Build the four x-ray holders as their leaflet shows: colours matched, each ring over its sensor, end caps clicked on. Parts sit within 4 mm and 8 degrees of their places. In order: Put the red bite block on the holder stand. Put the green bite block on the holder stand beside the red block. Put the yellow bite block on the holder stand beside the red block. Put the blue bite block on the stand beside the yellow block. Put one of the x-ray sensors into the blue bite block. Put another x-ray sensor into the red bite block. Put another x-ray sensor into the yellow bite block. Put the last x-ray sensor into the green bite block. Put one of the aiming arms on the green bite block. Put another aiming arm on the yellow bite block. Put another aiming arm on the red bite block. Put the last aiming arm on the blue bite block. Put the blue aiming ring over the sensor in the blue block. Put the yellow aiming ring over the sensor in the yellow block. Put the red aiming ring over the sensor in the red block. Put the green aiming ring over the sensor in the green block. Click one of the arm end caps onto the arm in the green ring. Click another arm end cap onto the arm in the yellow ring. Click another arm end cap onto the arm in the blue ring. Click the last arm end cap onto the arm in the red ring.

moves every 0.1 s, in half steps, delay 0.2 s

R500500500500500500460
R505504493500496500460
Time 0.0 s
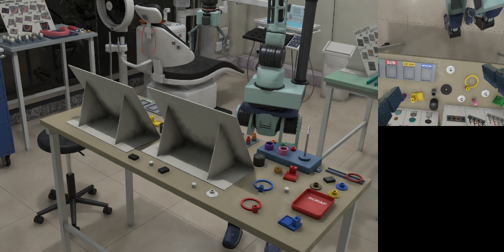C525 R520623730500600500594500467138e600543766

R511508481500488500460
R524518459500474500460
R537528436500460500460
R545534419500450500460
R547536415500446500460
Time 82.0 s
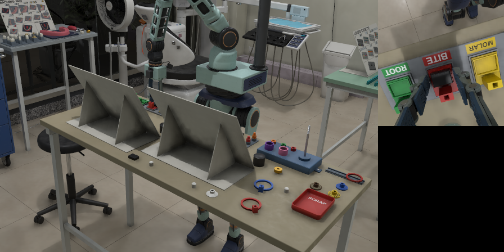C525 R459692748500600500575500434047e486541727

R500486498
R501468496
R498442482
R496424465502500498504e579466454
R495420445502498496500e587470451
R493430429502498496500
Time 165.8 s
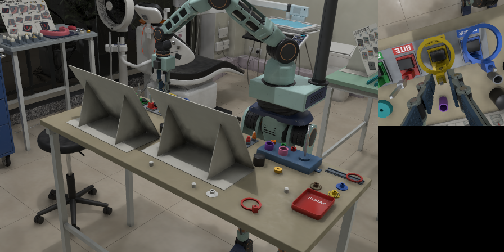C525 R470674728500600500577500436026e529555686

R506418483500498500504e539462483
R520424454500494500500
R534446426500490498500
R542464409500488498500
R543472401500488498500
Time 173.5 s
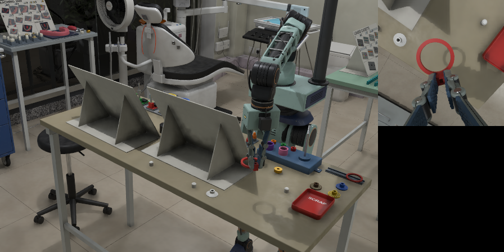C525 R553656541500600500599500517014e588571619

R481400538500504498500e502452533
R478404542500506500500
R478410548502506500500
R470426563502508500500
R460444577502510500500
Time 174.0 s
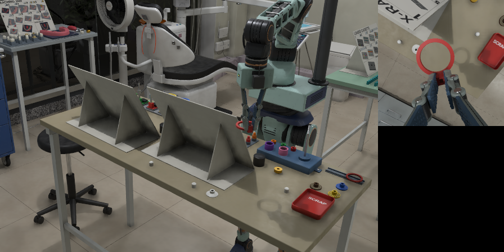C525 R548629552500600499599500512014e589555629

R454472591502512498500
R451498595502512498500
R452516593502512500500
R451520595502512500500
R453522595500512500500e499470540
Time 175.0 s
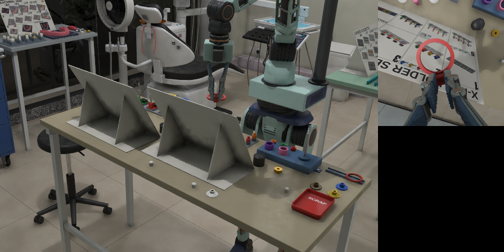C525 R523627601501600500600499490014e587533655

R454522593502512500500
R453522595500512500500
R453520595500512500500e484496518
R453522595502512502500e481500510
R451524595502512502500e477502509
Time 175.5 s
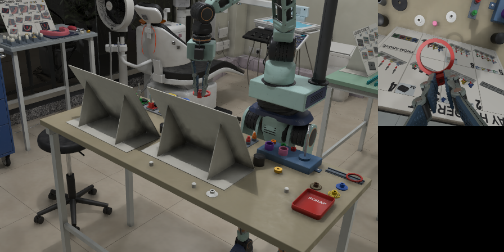C525 R509633627501600499598499479014e582529663

R452522593502512500500
R451522597500512500500
R451522595500512500500
R453522595500512500500
R454522593502512502500
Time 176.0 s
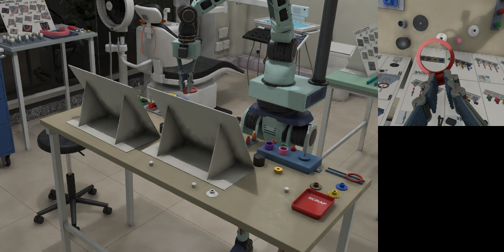C525 R496639653501600500595499468014e574530666

R454522593502512502500e455516502
R451522595502512500500e447522503
R449522594500512500500e444524511
R451522595500512502500e444524515
R453522597502512502500
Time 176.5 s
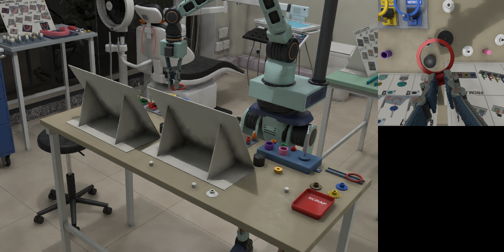C525 R483645679501600500590499457014e561534668

R453522595502512502500
R452522593502512502500
R452522593500512502500
R453522595500512502500
R453522597500512502500e441546539
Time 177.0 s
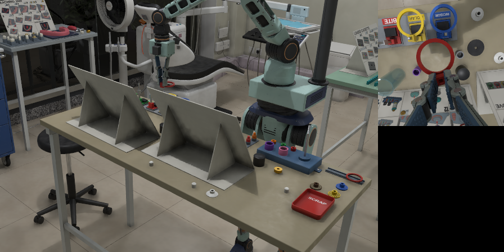C525 R469652705501600500585499447014e544543675

R454522593502512500500e442550541
R454524589502510500500e447550550
R460524577502510502500e458544547
R467524564500508502500e466540542
R478518542500504502500
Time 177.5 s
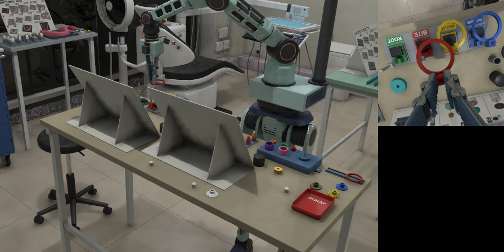C525 R456658731501600500579499438014e527556687

R489516521502502502500
R495508509502502502500
R498502502
hold
hold
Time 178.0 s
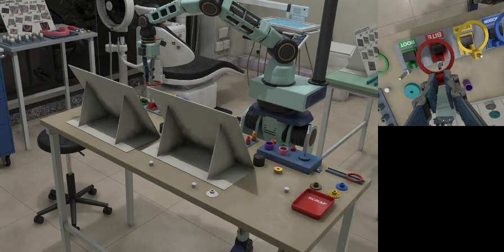C525 R452662739500600500576500435014e522563694

R511502509
R518506518
R512508516
R503510504
R500514498
R500518498
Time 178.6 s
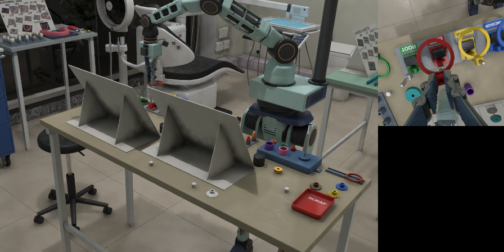C525 R454663742500600500576500435014e522562695

R500524500
R500530500
R500530500
R500528500
R500522502
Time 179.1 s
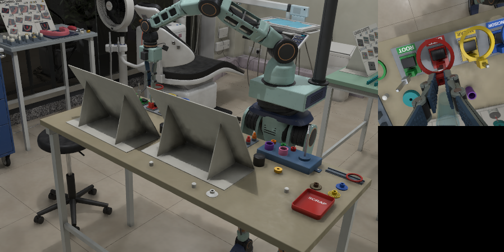C525 R454669741500600500576500435014e521564696

R500516500
R500508500
R500504500
hold
hold
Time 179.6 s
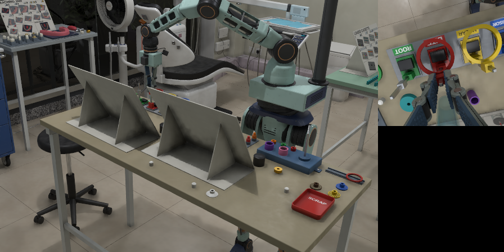C525 R454674742500600500576500435014e519566696

R500504500500500500515
R500504500500500500512
hold
hold
hold
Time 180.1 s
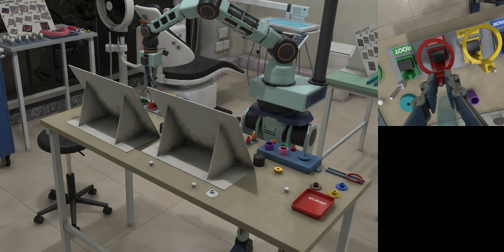C525 R454674741500600500576500435020e519566696

hold
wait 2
R500486500
R500470500
R502450500500498500500e511482493
R502444502500494500500
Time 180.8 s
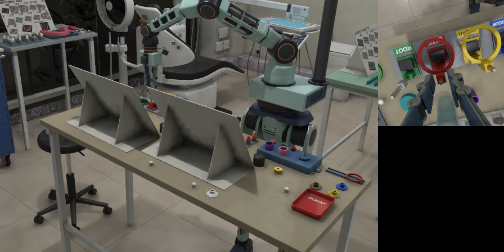C525 R454672742500600500576500435026e520566696

R501460510500480500500
R504484519500464498500
R508504529500444498500
R510514536500430500500
R511518538498426500500
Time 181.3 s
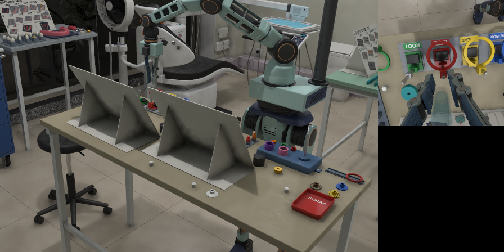C525 R455663745500600500588500453026e522561697

R511520540498424500500e499502536
R509520539500422500500
R509518538500424500500
R508516531500434500500
R507512527500446500500
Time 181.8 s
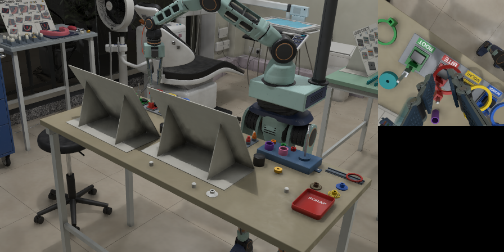C525 R458668755500600500597500523026e523561708

R504508517500464500500
R503506510500478500500
R503504506500490500500
hold
hold
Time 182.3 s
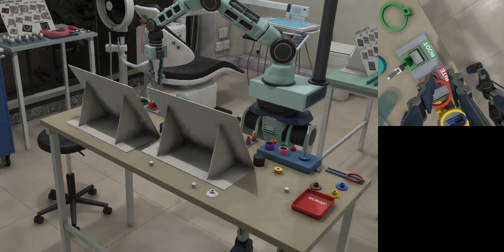C525 R459671761500600500582500557026e523562715

hold
B500498500
B500494500
R498500500 B500488500
B501481500
B501475500
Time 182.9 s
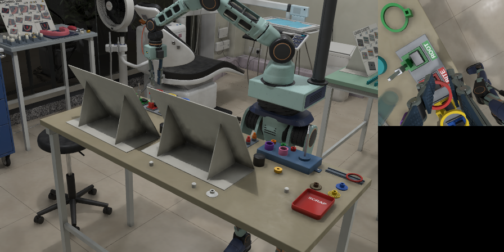C525 R458671762500600500582500557026e523562716

B501471500
B500468500
B500466500
B501466500
B501467500
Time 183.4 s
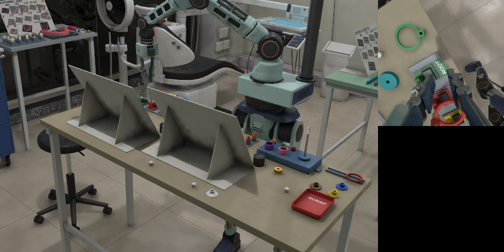C525 R446671771500600500582500557026e512562725

B501469500
B501472500
B501476499
B500481499
B500487500
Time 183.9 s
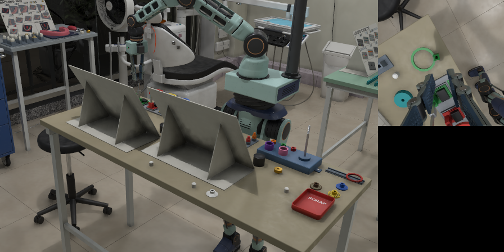C525 R433671782500600500582500557026e498562736

B500493501
hold
hold
hold
hold
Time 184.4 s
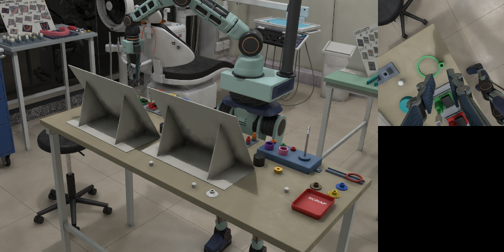C525 R429671785500600500582500557026e493562740

R500502500500500500504
R500510500
R500524500
R498544500
R498560502
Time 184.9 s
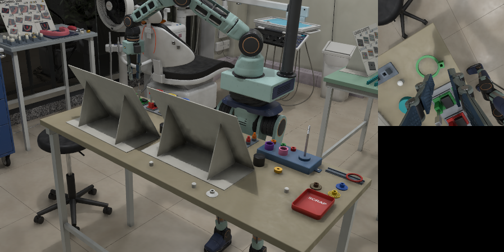C525 R429672785500600500582500557030e493562740

R500560502
R500552500e493520519
R500536498
R498522500
R498510500
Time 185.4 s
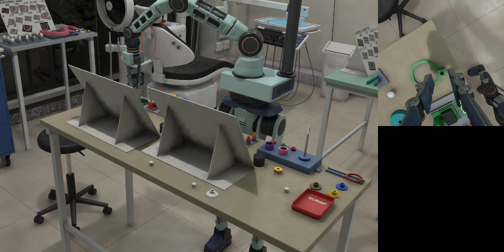C525 R429687785501600500582500557030e490569743

hold
hold
hold
R504514501
R506528501500502500500
R504532501
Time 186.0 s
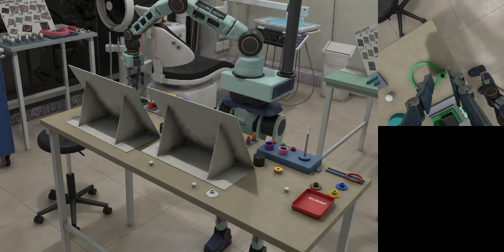C525 R429689785500600500582500557030e489570744

R500526500
R500516500
hold
hold
R500498500500500502477
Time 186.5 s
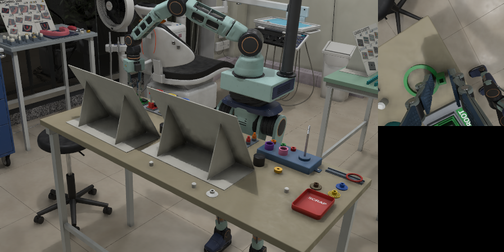C525 R429695785501600500583500556030e488574745

hold
R500500500500500500500
R500500500
hold
hold
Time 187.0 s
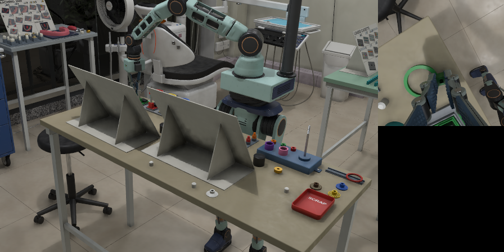C525 R429695785500600500583500556015e488573745

hold
hold
R500486500
R500466500
R500436500
R500416500500504500500
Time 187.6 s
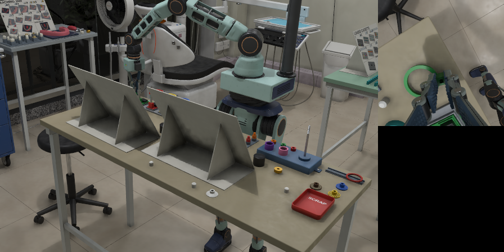C525 R429693785500600500583500556014e488573745

R503418494500518498500
R504434486500534498500
R503458480500554498500e505482464
R505478476500570500500e499490460
R505486474500578500500e499492460
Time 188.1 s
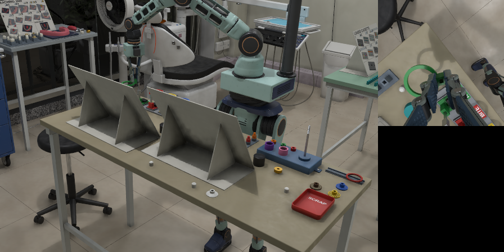C525 R430674783500600500592500540014e493562741

R506484472500580500500
R506486472500578500500
R506486472500580498500
R505486474500582498500
R505486474500580500500
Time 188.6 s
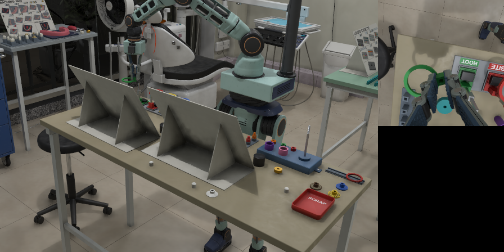C525 R431669776500600500595500467014e494559730

R508486473500582500500e504498456
R508484473500580500500e502500456
R506486472500580500500e503500458
R505486474500580498500
R505486474500580498500
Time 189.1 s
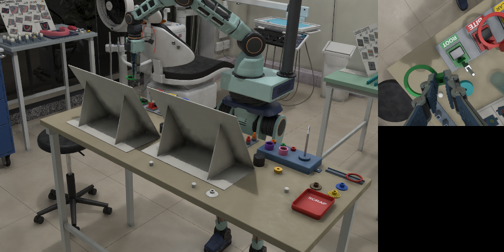C525 R433665768500600500545500411014e494558719

R506486472500580500500
R506488472500580500500
R505488474500578500500e503508460
R505492478500568500500
R505498480500558500500
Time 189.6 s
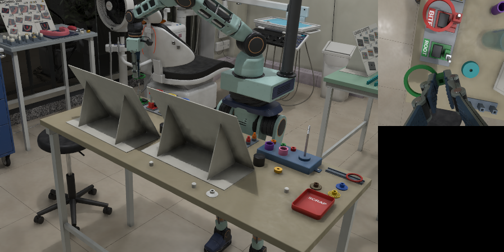C525 R435661761500600500471500404014e496558709

R504502488500540500500
R501508494500522498500
R500506498500510500500
hold
hold
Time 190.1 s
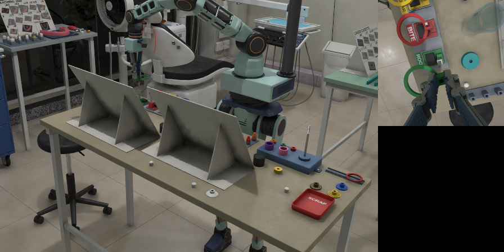C525 R436662757501600500436500423014e496560703

hold
R505502495
R511504489
R516502486
R514502488
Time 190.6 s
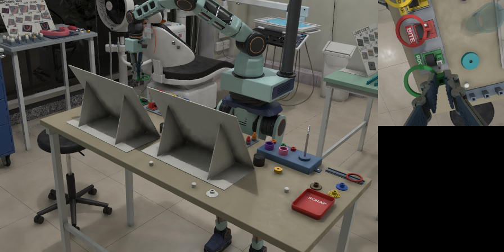C525 R436662757500600500436500424014e496560702

R509506493
R502510498500500498500
R500514500
R500516500
R500522500
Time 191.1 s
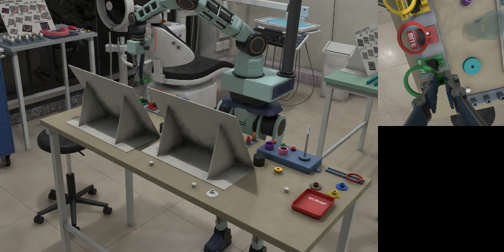C525 R439664755500600500436500424014e498558700

R500530500
R500532500
R500528500
R500520502e493514495
R500516502
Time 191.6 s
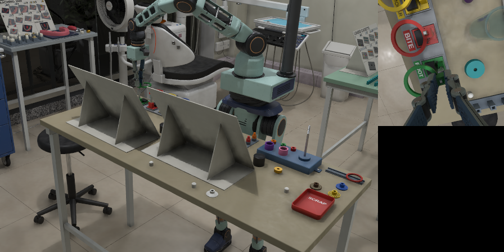C525 R439671754501600500436500423014e496561701

hold
R500502500
hold
hold
R500500500500500500515
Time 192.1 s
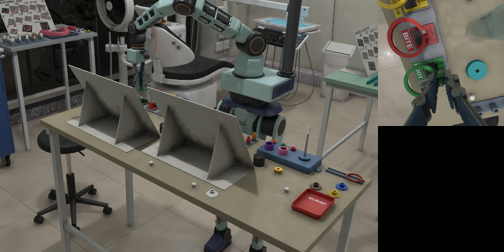C525 R439674755500600500436500424014e494564700

R500500500500500500511
hold
hold
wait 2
R500486500
R498468500
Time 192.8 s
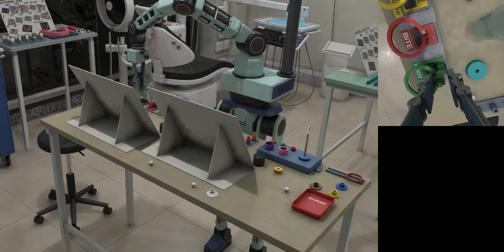C525 R439674755500600500436500424025e494564700

R488452502500498500500
R471448506500494500504
R442474515500486500500
R417506519500480500500
R402534522500478500500
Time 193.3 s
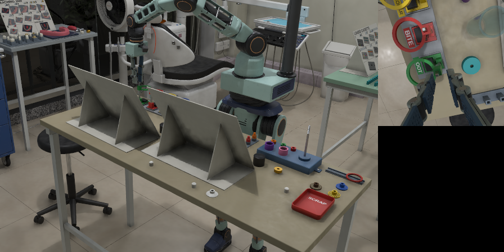C525 R436665755500600500437500422027e496561701

R402544522500478500500e448584556
R417562519500480502500e453592554
R434580514500484502500
R457582508500490502500
R475572505499496504500
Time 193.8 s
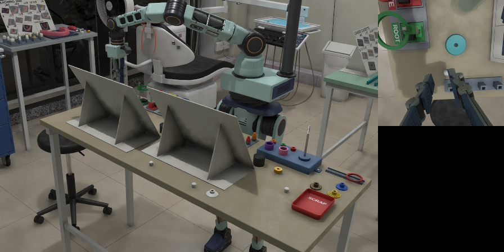C525 R412673761501600500453501412029e483580715

R490552503499498504500
R496534499
R498516500
hold
hold
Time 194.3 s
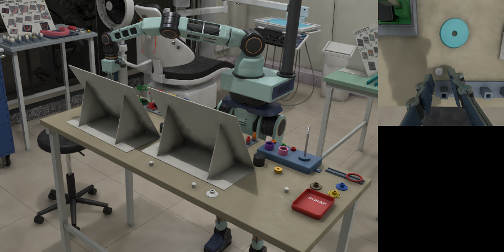C525 R406689762501600500458500409029e479594722

hold
R506506501
R508512501
R506522501
R504528501
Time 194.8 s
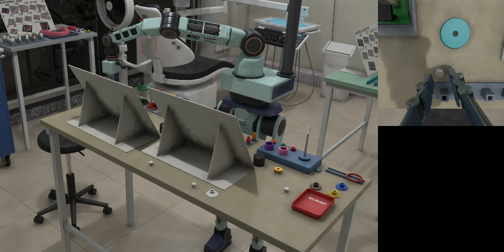C525 R406691762500600500458500409029e479594722

R502524502
R500514500
R500508500
hold
hold
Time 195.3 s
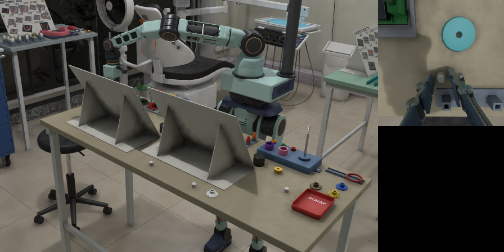C525 R407696762500600500458500409029e479596722

R500498500500500500478
hold
hold
hold
hold
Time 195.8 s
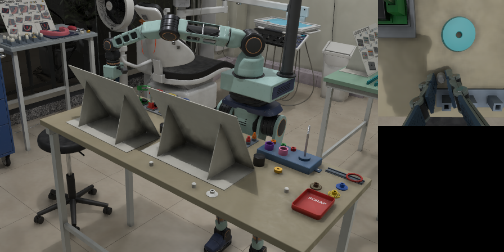C525 R407696762500600500458500409016e479596722

hold
hold
hold
R500486500
R500468500
R500438500
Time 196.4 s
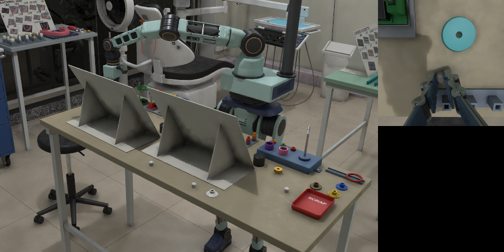C525 R407696762500600500458500409015e479596722

R504418499500496500500e510454487
R517410494500480500500
R530424490500464498500
R544444488500444498500
R556460485500430498500
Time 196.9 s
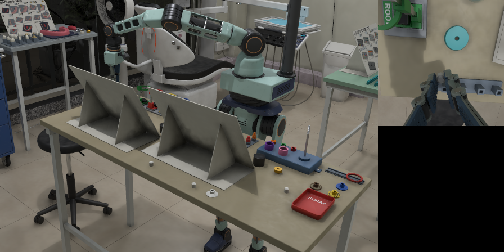C525 R409677761499600500467500405015e481584719

R563468482500424498500
R563468482500422498500e539434479
R561470482501424496500
R561472482501424496500
R552478485498434498500
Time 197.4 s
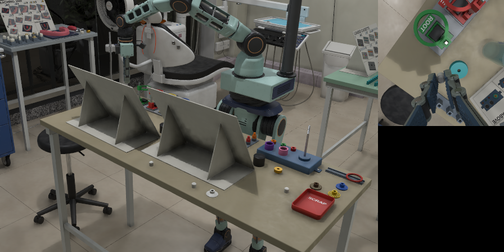C525 R425666757499600500534501406015e491564712

R542486489498448498500
R529496492500462498500
R517504494500478498500
hold
R502502502500498500500
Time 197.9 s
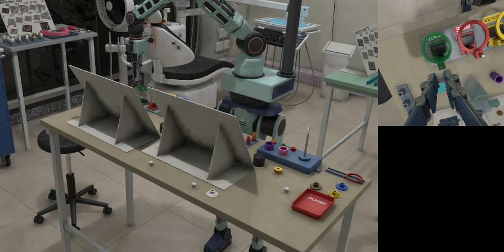C525 R437662754500600500575500434015e501551712

R500500502
hold
R500500500
R507504507
R512506514
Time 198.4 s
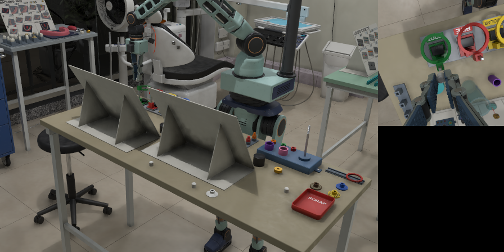C525 R437663754500600500577500436015e502550712

R509508511
R501510504
R500512500
R500514500
R498520498e491512493
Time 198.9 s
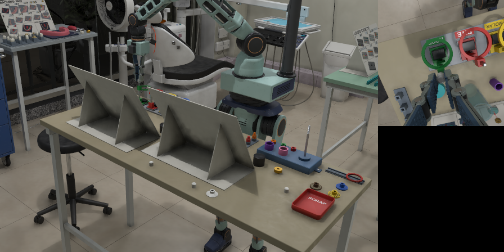C525 R439665756500600500577500436015e501550713

R497522496
R497514496
hold
R500502500
R500494498
